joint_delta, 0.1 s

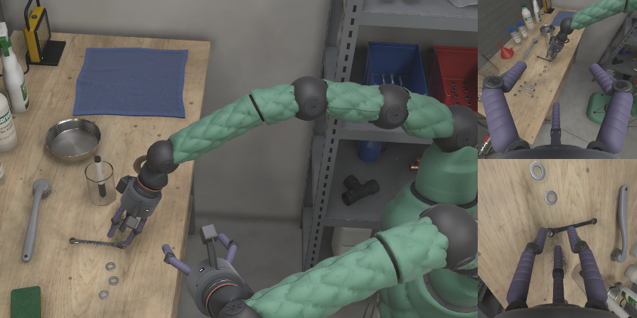R joints -12 71 1 47 -17 38 82, 812 24 946, 43 22 -88, 78 39 48, 39. L joints 28 30 -13 76 47 85 102, 600 336 1288, 38 -82 -43, -75 -54 37, 102. Torso joints 251. Camera 508 1101 2308, 2 -70 -71, -100 -6 3

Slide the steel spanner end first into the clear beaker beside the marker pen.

R501521498481498498499500 L500500500500500500500500
